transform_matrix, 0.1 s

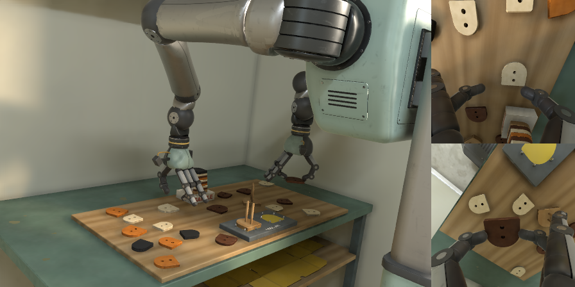R 389 -275 114, 0 0 -100, 68 73 0, 48, tips 0 -34 131, 23 88 140, 0 31 131, -23 88 140. L 562 77 64, -1 -1 -100, 100 6 -1, 56, tips 0 38 135, 23 -101 130, 0 -36 137, -23 -101 130. Base. Camera -311 822 444, 69 -70 -18, -70 -71 10
right matrix: -0.729 0.685 -0.005 0.389 0.685 0.729 -0.002 -0.275 0.002 -0.005 -1.000 0.114; gripper: 0.048; thumb: 0.000 -0.034 0.131; index: 0.023 0.088 0.140; middle: 0.000 0.031 0.131; ring: -0.023 0.088 0.140
left matrix: -0.062 0.998 -0.010 0.562 0.998 0.062 -0.008 0.077 -0.007 -0.011 -1.000 0.064; gripper: 0.056; thumb: 0.000 0.038 0.135; index: 0.023 -0.101 0.130; middle: 0.000 -0.036 0.137; ring: -0.023 -0.101 0.130
base: 0.000 0.000 0.000

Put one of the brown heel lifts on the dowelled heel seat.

right matrix: -0.841 0.540 -0.005 0.378 0.540 0.841 -0.002 -0.209 0.003 -0.005 -1.000 0.114; gripper: 0.033; thumb: 0.000 -0.024 0.128; index: 0.023 0.092 0.138; middle: 0.000 0.016 0.126; ring: -0.023 0.092 0.138
left matrix: -0.066 0.998 -0.002 0.580 0.998 0.066 -0.006 0.084 -0.006 -0.002 -1.000 0.040; index: 0.023 -0.102 0.130; ring: -0.023 -0.102 0.130
